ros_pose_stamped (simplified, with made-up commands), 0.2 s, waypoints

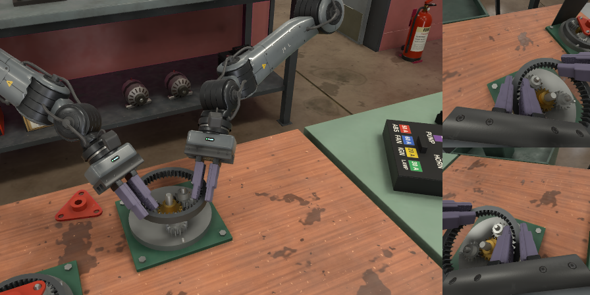R 372 -200 95, 66 38 -64, 50 -87 0, 16. L 378 -86 94, 62 -45 -64, -59 -81 0, 16. Base. Camera 944 -290 658, -74 32 -60, 40 92 0
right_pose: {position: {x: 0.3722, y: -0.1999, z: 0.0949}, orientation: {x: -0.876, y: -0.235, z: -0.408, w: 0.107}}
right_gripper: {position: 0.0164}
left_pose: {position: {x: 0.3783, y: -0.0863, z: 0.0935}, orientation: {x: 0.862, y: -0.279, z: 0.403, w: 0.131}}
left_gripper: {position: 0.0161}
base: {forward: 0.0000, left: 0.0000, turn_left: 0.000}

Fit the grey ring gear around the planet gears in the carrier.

right_pose: {position: {x: 0.3723, y: -0.2032, z: 0.0785}, orientation: {x: -0.876, y: -0.234, z: -0.408, w: 0.109}}
right_gripper: {position: 0.0000}
left_pose: {position: {x: 0.3786, y: -0.0906, z: 0.0786}, orientation: {x: 0.860, y: -0.285, z: 0.400, w: 0.137}}
left_gripper: {position: 0.0004}
base: {forward: 0.0002, left: 0.0000, turn_left: 0.000}
